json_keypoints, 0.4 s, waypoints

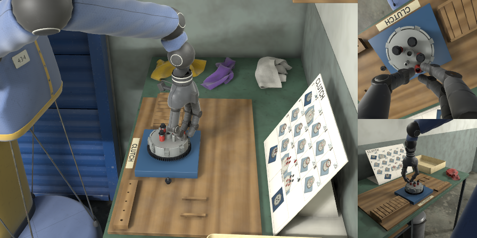R 705 -96 911, 1 1 -100, 35 94 1, 8, tips 0 -16 176, 15 16 178, -15 12 177. Base. Camera 1049 -1318 1805, -23 80 -56, 96 26 -3
{"arm": {"points": [704.5, -96.6, 1030.6, 700.5, -108.8, 910.5, 710.1, -83.1, 910.7], "thumb": [0.0, -15.9, 175.8], "index": [15.2, 16.0, 177.9], "middle": [-15.2, 12.1, 176.7]}, "base": [0.0, 0.0, 0.000]}

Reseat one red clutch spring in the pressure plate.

{"arm": {"points": [703.8, -97.0, 1043.1, 700.9, -105.6, 923.1, 708.1, -86.9, 923.2], "thumb": [0.0, -12.6, 174.7], "index": [15.2, 10.0, 175.9], "middle": [-15.2, 11.2, 176.4]}, "base": [0.0, 0.1, 0.000]}
